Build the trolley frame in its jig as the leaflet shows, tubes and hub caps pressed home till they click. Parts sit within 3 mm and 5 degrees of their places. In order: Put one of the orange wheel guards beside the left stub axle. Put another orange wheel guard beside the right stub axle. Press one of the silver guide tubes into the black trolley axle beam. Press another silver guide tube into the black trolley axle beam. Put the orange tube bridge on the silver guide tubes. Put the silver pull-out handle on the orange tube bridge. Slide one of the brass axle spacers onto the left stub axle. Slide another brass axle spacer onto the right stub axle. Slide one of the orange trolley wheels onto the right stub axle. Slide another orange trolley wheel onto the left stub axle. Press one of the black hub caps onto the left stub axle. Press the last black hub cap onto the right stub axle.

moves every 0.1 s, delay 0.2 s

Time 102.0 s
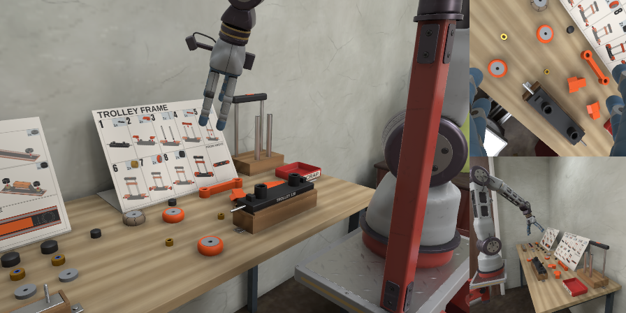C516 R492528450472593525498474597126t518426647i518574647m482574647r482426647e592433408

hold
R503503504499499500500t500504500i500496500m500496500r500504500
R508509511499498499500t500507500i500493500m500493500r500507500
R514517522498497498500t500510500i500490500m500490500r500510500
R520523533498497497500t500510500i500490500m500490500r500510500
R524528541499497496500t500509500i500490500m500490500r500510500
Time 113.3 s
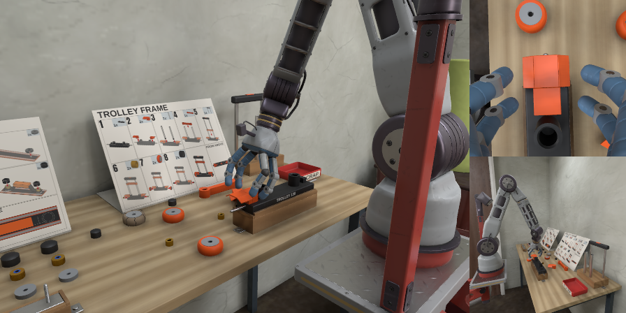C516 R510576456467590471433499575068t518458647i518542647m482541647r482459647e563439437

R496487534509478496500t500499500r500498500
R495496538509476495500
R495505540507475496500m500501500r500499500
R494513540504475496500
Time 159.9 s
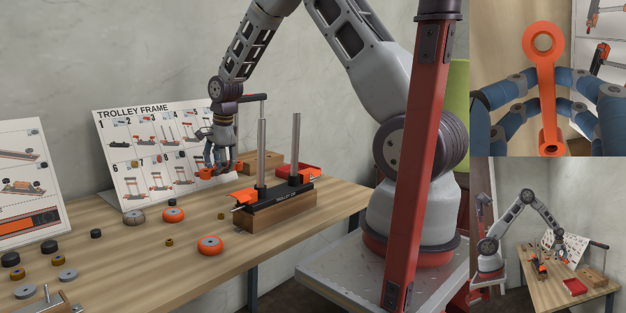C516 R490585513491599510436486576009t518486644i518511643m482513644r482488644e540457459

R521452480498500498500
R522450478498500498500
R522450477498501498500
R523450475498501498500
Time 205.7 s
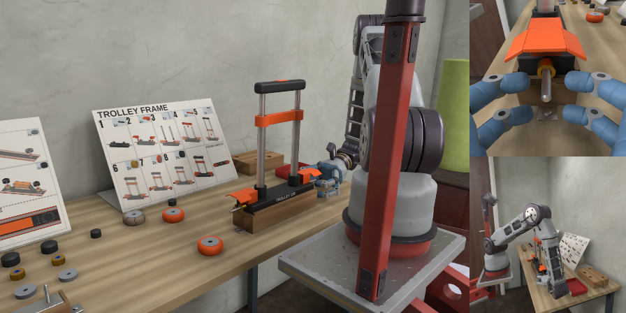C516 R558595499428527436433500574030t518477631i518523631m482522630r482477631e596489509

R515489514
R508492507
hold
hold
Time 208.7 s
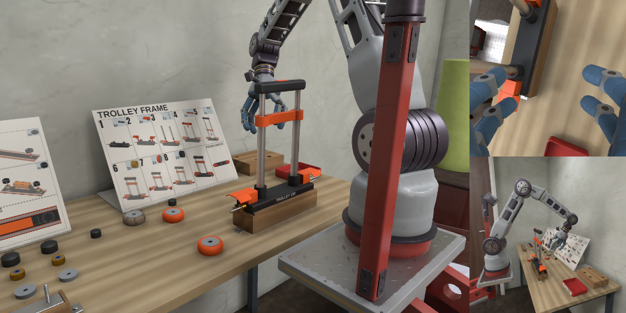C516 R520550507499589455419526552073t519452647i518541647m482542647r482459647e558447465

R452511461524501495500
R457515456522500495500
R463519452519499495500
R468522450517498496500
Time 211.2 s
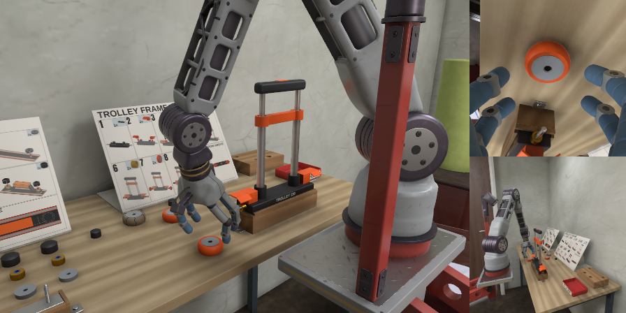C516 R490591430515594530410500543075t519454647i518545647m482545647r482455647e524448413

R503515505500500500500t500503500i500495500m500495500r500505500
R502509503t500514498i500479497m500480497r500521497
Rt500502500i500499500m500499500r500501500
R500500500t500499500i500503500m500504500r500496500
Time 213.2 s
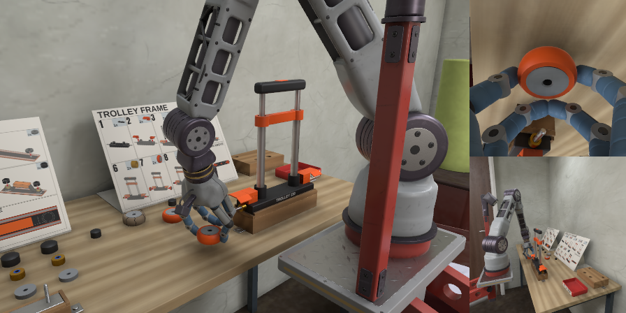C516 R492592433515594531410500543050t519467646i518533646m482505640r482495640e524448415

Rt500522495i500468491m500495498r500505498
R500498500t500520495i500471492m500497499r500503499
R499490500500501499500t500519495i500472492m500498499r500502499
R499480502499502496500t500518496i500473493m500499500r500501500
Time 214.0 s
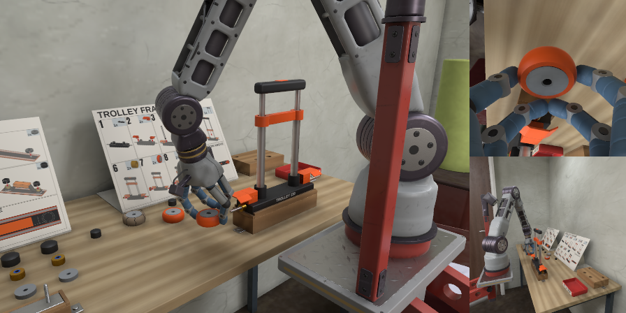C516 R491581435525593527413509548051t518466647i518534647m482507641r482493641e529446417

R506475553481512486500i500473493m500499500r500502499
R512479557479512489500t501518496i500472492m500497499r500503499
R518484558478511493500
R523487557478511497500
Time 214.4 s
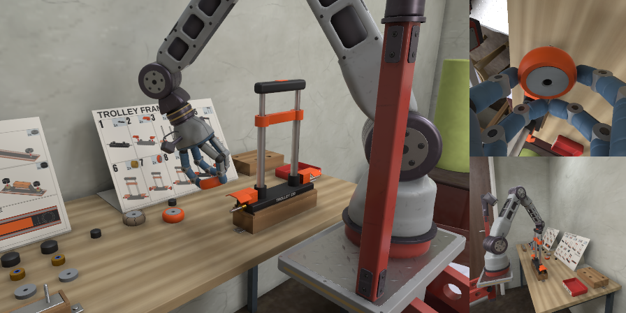C516 R492568453547588498427540555051t518466647i518534647m482507641r482493641e528447431

R528490555479511501500
R531493554479510503500
R534494552480510506500i500473493m500499500
R537497550481511509500
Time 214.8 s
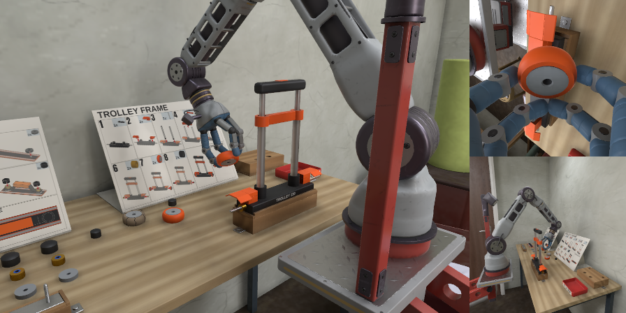C516 R502562476546580463437559550051t519466647i518534647m482507641r482493641e530452452

R541499547483511512500
R544502545484511513500t499517496i500474493r500501499
R546505542485511515500
R548508539487512518500m500499500r500501500
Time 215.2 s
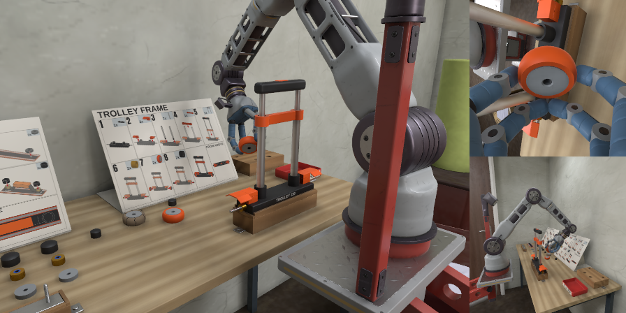C516 R517561496527571435435563543051t519466647i518534647m482507641r482493641e540457472

R551512534489512520500t500517496r500501500
R553516529491513521500
R553522523493513522500
R553526516496513523500
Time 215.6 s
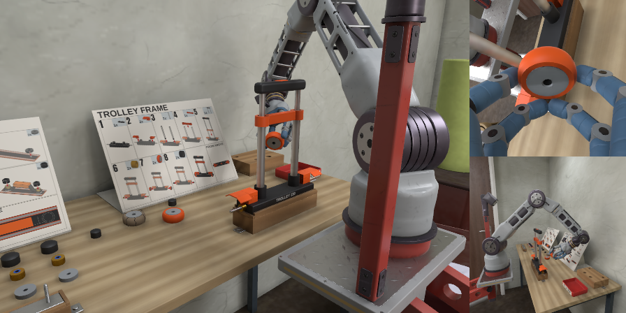C516 R537564512496560420427552544051t518466647i518534647m482507641r482493641e556465490

R551532507499514523500i500475494r500501500
R548536500501514523500
R542540491502514522500
R536542485504514520500t500516497i500476494m500501500r500499500
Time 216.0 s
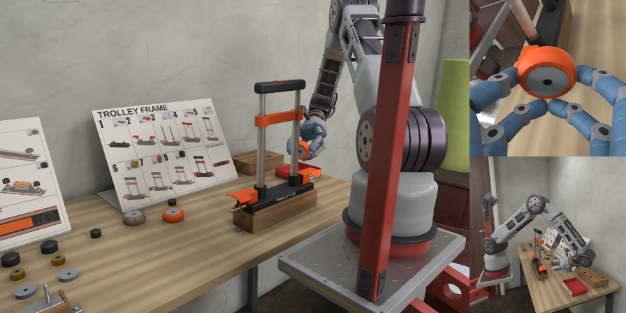C516 R558576518460548422423529557051t518466647i518534647m482507641r482493641e578475502

R524535482505512517500
R512525483505509513500t500515497i500477495
R501514486504505508500
R495505489502502503500
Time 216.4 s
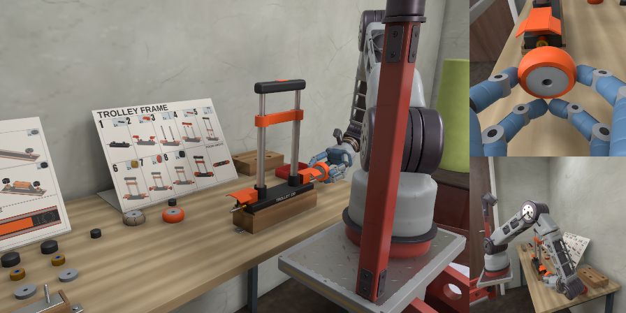C516 R570591512434537434431505572052t518466647i518534647m482508642r482492642e599486507

R494500494i500476494
hold
hold
hold
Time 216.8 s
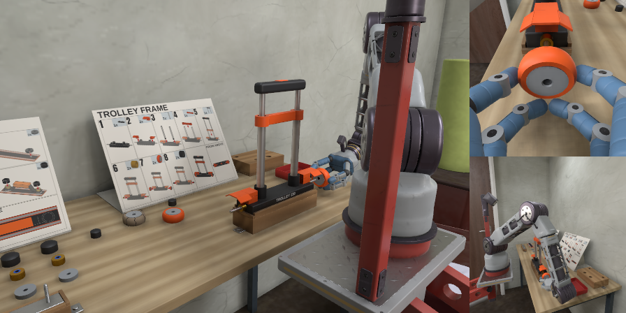C516 R568593509430535437433500574052t518466647i518534647m482508642r482492641e602487507

R496500496499501500500
R492500492499501501500
R490500490
R491500492
R490500492
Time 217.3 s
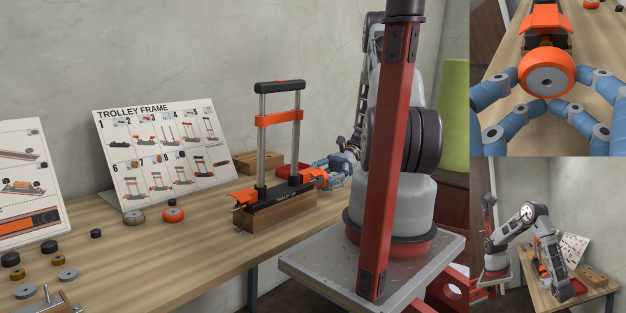C516 R567593507430534438434500575052t518466647i518534647m482508642r482492641e601487507

R489500491
R488500489
R489500490
R493499494
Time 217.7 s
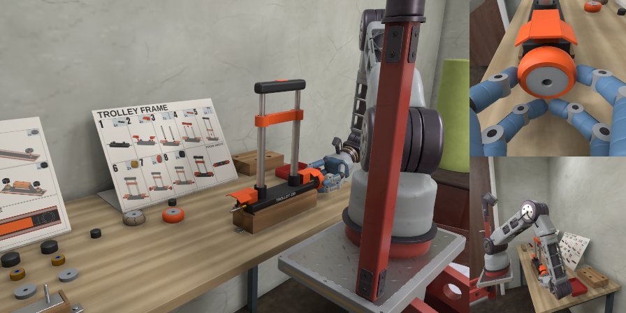C516 R562593503430534438434500575052t518466647i518534647m482508642r482492641e599485507

hold
R500500500
hold
hold
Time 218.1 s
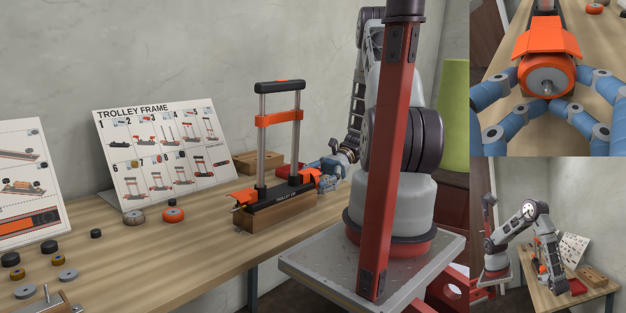C516 R559593500430534438434500575052t518466647i518534647m482508642r482492641e597484506

hold
Rt500512497i499482496
Rt500504499i500494499
Rt500499500i500501500
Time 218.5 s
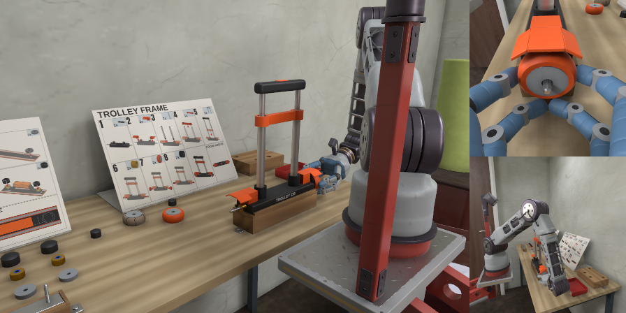C516 R559593501430534438434500575052t518466647i518534647m482508642r482492641e597484507

Rm500501500r500499500
Rt500499500i500501500m500502500r500498500
hold
Rt500497500i500503500m500504501r500496501
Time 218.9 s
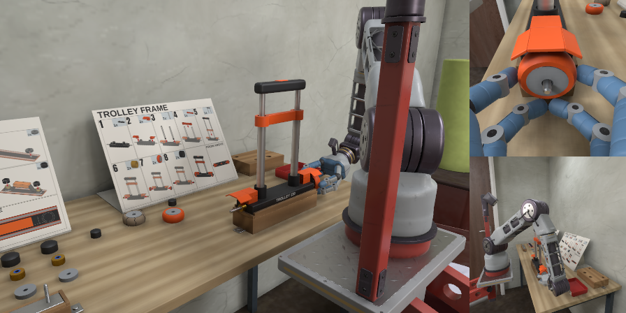C516 R559593501430534438434500575055t518464647i518536647m482508642r482492641e597484507

Rt500493500i500506500m500512503r500489503
Rt500491500i500509500m500521504r500479504
Rt500490500i500510500m500527504r500473504
Rt500495499i500506499m500523502r500477502
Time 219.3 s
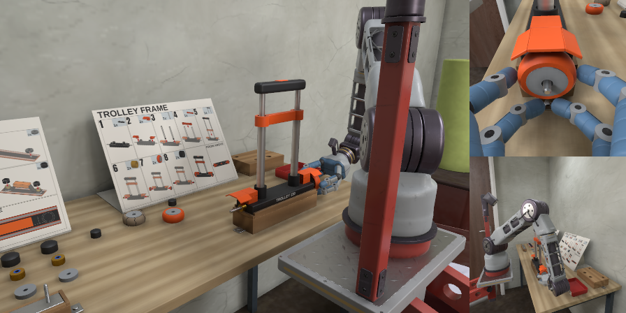C516 R559593501430534438434500575061t518461647i518538647m482513642r482487642e597484507

Rt500499500i500502500m500515501r500485501
Ri500499500
Rt500502500i500498500
Rt500503500i500497500r500498500
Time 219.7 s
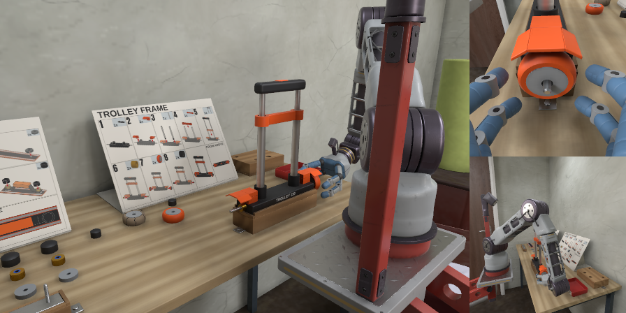C516 R559593501430534438434500575077t518453646i518546647m482540646r482461646e597484507

Rm500501500
hold
R501500501
R507500506
R514500512
R517499515502499499500
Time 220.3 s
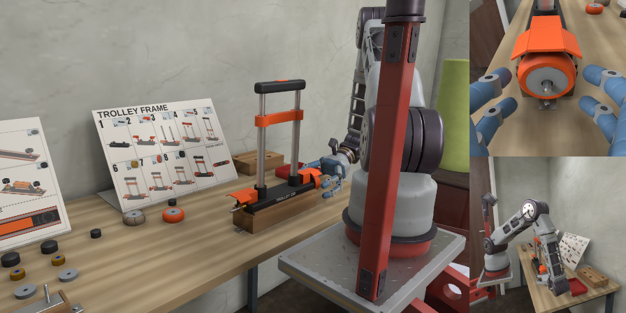C516 R560593501430534438434500575071t518456647i518543647m482543647r482457646e597484507

R515496517505498498500
R507483521512495496500
R498470526518492494500
R485459525521490491500
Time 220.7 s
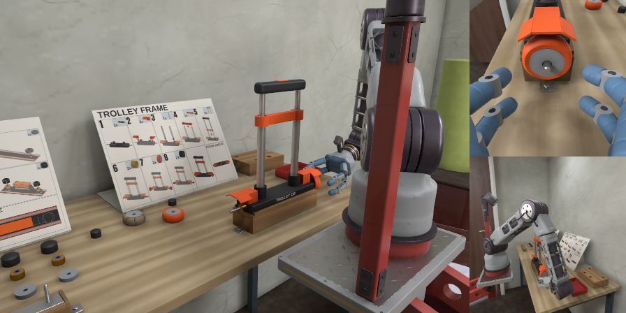C516 R566593507431537438432498574071t518456647i518543647m482543647r482457646e600485506

R474456523522491489500
R462458514523491488500
R454465504523490488500t500499500i500502500m500503500r500498500
R447474493522489488500t500498500r500497500
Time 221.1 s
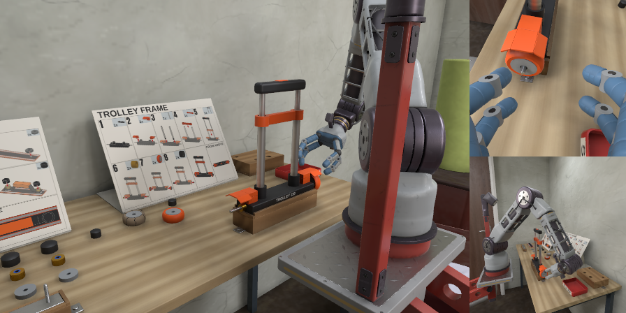C516 R561578517444562444423487562071t518456647i518543647m482543647r482457646e588466494

R444483485521488489500
R443493477520487490500
R444500473519487492500
R446505470517487493500
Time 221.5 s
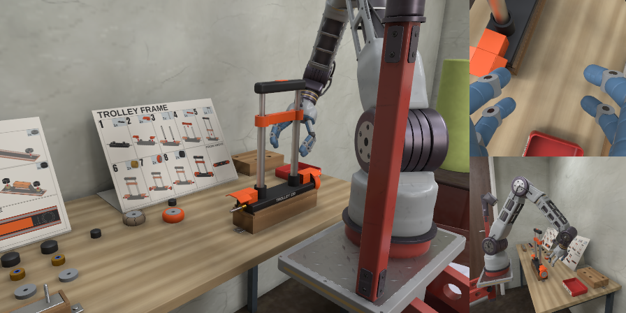C516 R540567515465585461412484544074t518455647i518545647m482545647r482455647e571449473

R448508468516487494500
R449511466515487495500
R450512466515487496500
R450514466515486497500
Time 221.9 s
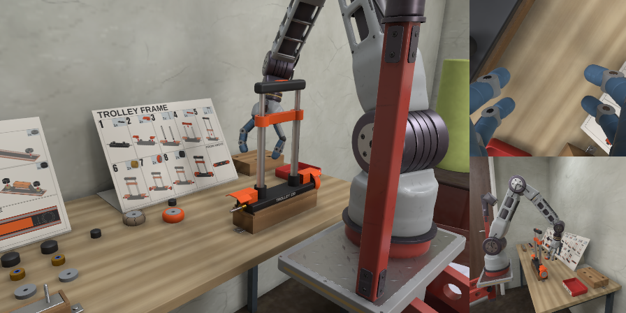C516 R518569503481596480403486521075t518454647i518545647m482545647r482455646e560442457

R451514465514486498500
R451515465514486498500
R451515464514486499500
R451514465514486499500
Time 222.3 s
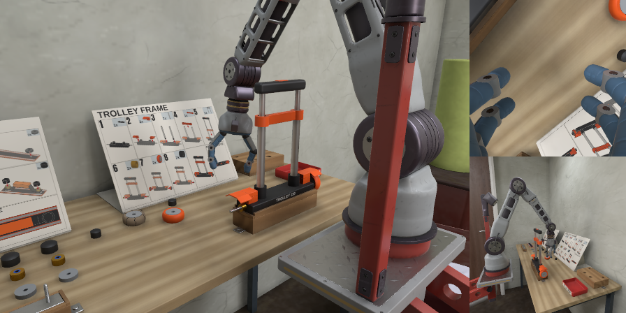C516 R497575489489599498401489498075t518454647i518545647m482545647r482455646e549442447

R452513466514487499500
R454512469513488500500
R459511473512488500500
R470508482510491500500
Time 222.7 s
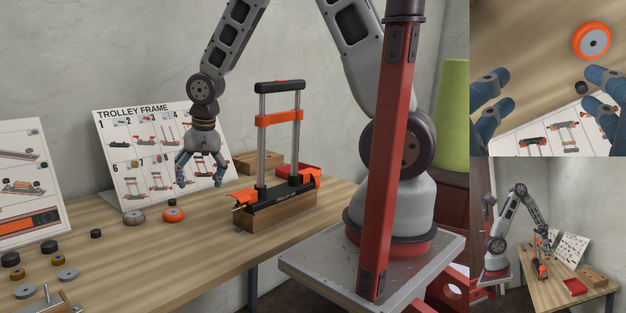C516 R477581475490598517403494476075t518454647i518545647m482545647r482455646e535445439

R481508490508494499500
R491510498505497500500
R496513503
R500509504
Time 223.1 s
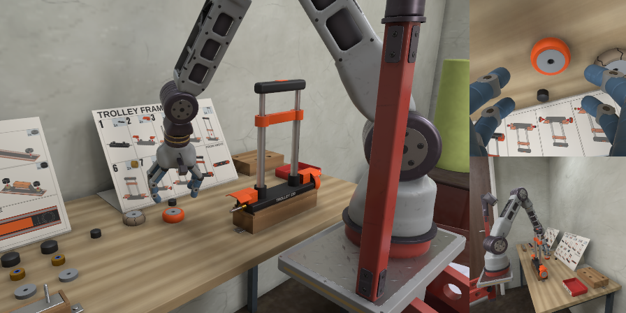C516 R464585466487594530407499463075t518454647i518545647m482545647r482455646e525449432

hold
hold
R500500500
R500501501
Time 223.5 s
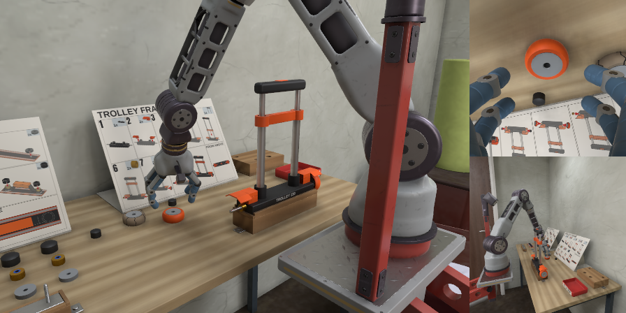C516 R463589467487594532408500462075t518454647i518545647m482545647r482455646e521451433

R499507502500499500500
R498513504t500502500i500499500m500498500r500502500
R498518506500499499500t500505500i500495500m500495500r500505500
R498519507
R498518506t500504500i500495500m500496500r500505500
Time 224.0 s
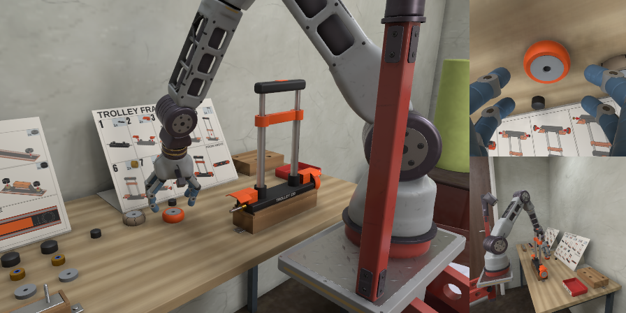C516 R462592468486594532408500461074t518455647i518545647m482545647r482455646e519453434

R498515505t500510499i500486499m500486499r500514499
R498509503t500501500i500499500m500499500r500501500
Rm500501500r500499500
Ri500505500
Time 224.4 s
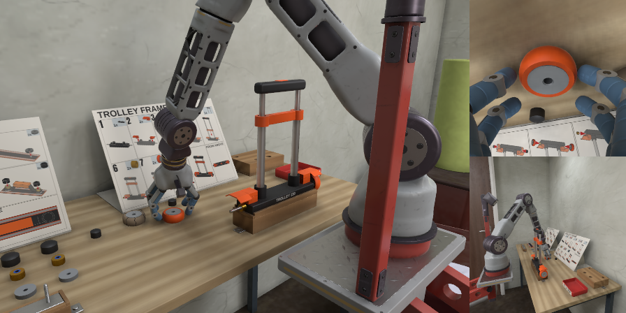C516 R461599471487594532408500461056t518463646i518536647m482535646r482465646e514458437

Rt501500500i500499500m500495500r500505500
Ri500499500m500490500r500510500
Rt500509499i500487499m500488499r500512499
Rt500529492i500460487m500464487r500536487
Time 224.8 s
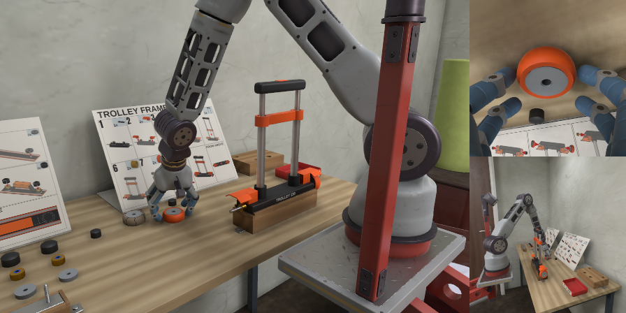C516 R461599471487594531408500461061t518461647i518538646m482536647r482464646e513458437

Rt500545481i500442468m500447469r500553469
Rt500548476i500439460m500450465r500550465
R500496500t500549476i500438460m500470480r500530480
R500487500t500544480i500442467m500475486r500524486
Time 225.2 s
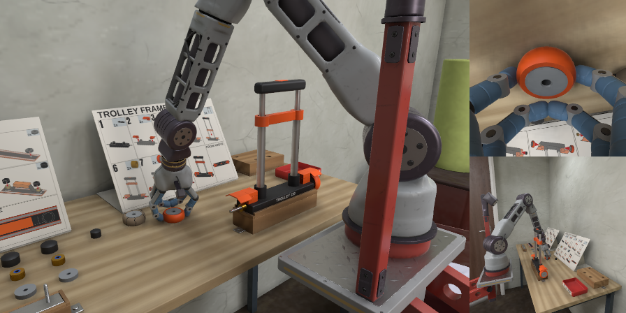C516 R461600471487594532408500461050t519466646i518533646m482505637r482495637e513458437

R500481500t500540484i500446472m500480490r500520490
R500479500t500537487i500450477m500483492r500517492
R500484500t499533489i500454480m500487493r500514493
R500491500t499530491i500457483m500490495r500510495
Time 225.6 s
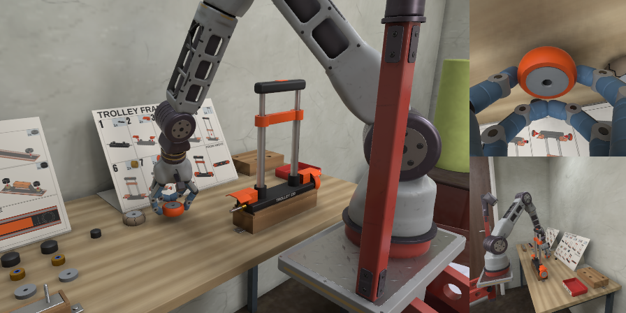C516 R461594471487594532408500461050t519467646i518533646m482505639r482495639e516456436

Rt500527492i500461486m500493497r500507497
Rt500525493i500464488m500496498r500504498
Rt500524494i500466489m500497499r500503499
R500497500499499499500t500523494i500468490m500499499r500501499
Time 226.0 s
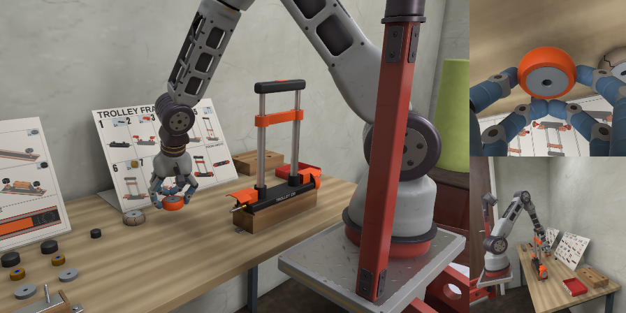C516 R461591471487594532408500460051t518467646i518533646m482506640r482494640e519453436

R500493501499498498500t500522495i500468491r500501500
R500491501499496495500i500469491m500499500
R499495500498493491500i500468490m500498499
R499498500497490488500t500523494r500502499
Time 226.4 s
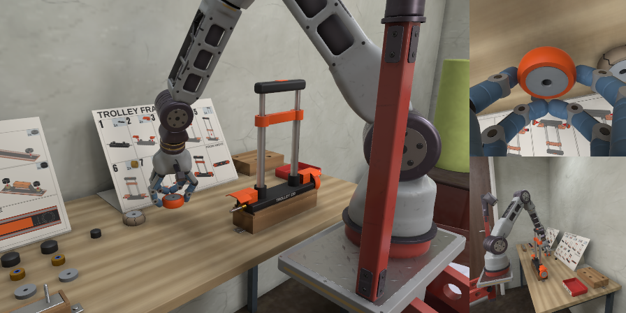C516 R461589471488595530409502459051t518466646i518533647m482507640r482493640e520453436

R499500500496487485500t500522494i500469490m500498499
R499500499496485482500t500521495i500470492m500499500r500501500
R500501498495484480500
R501500497495483479500i500471492m500501500r500499500
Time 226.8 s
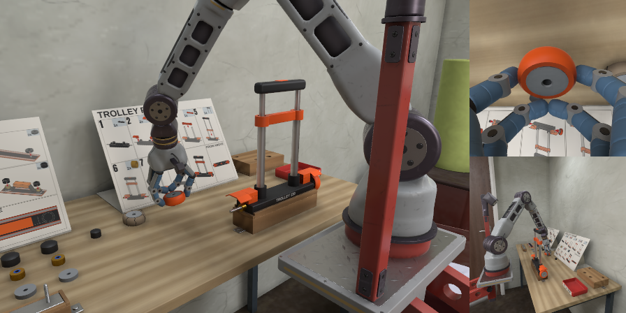C516 R461588471502597525419516444051t518466647i518533647m482507640r482493640e518454436

R502500496495482479500t500520495
R503501494495482479500t500519495i500472492m500501500r500498500
R505501493495482479500t500519496m500501501
R506502491495483479500t500520495i499470492m500499500r500501500
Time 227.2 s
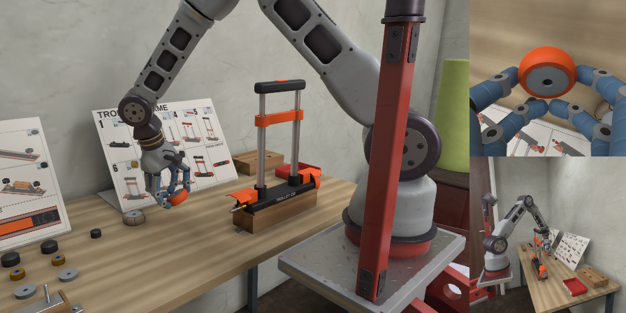C516 R462588469525594522443533425051t518467647i518534647m482508640r482492641e511461437

R507502489495483479500t500522494i499468490m500497499r500503499
R508502487495482479500
R510501486495482479500t500521495i499469491m500498499
R512501484495483479500t500520495i499470492m500501500r500499500
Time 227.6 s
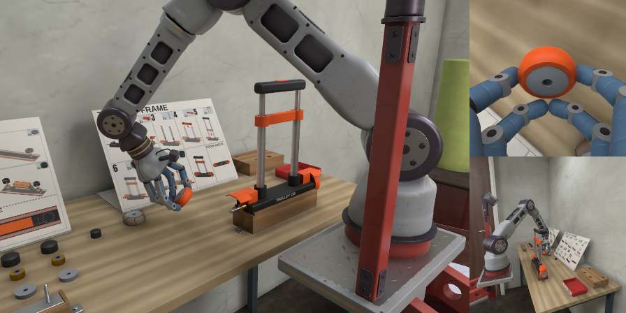C516 R466588465547585525476540411051t518467647i518534647m482507641r482493640e502468435

R513501483495483479500t500519495i499472492
R515502481495483478500t500519496i499473493m500502501r500498501
R516502480495483479500i499472493
R517502479495482479500t500520495i499470492m500499500r500501500
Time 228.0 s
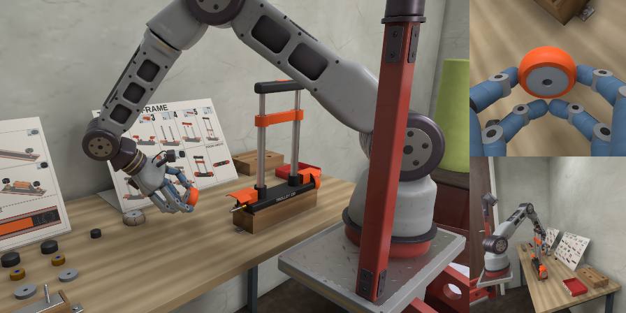C516 R472588459563569534512535407051t518466647i518534647m482508641r482492640e496475429

R519502477495482479500i499470492
R522506475496483479500t500519495i499471492m500500499r500501500
R525508472496483479500i499473492m500501500r500499500
R525511472496485481500t500518496i499474493m500503501r500497501
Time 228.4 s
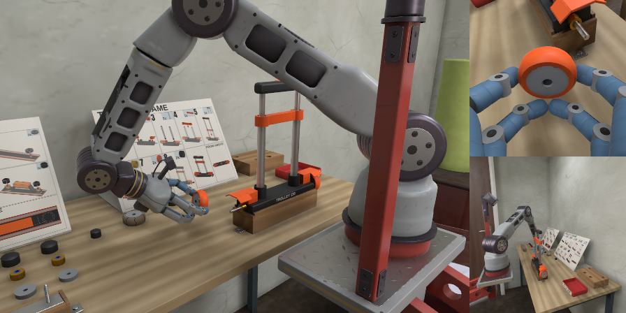C516 R480589450571551548544520413051t518466647i518534647m482508641r482492641e491480420

R523512476496488485500i499474493
R518510486497492490500i499473493m500501501r500499501
R513505497t501519495i499471492m500498499r500502499
R509501503499499498500t501520495i499470492m500497499r500503499
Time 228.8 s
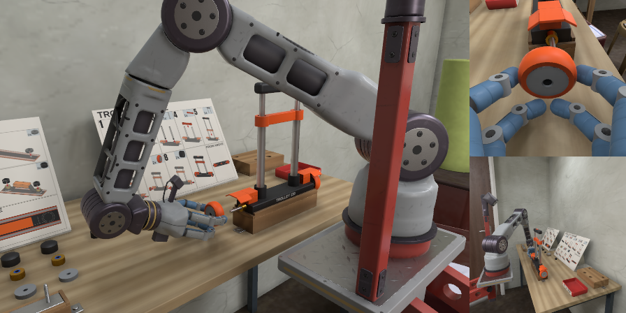C516 R490593440571536561564502423051t518466647i518534647m482510642r482490642e488486408

R504500503i499471492
Rt500520495i498471492m500499500
Rt500519495i499472492m500501500r500499500
Rt500518496i499473493m500502501r500498501
